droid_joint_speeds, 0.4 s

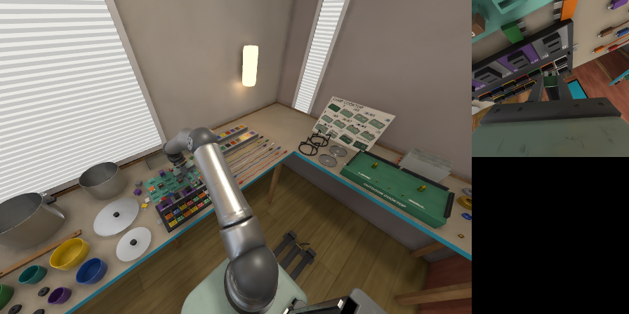R joints 17 62 22 71 -26 90 27, 543 -73 80, -62 -12 -77, -18 -94 29, 27. Torso joints 536. Base. Camera -4 97 773, 56 -47 -68, -65 -76 0

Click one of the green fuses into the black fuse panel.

[0.05, 0.26, 0.19, -0.19, 0.16, 0.38, -0.60, 1.00, 0.001, 0.000, 0.000, 0.000]
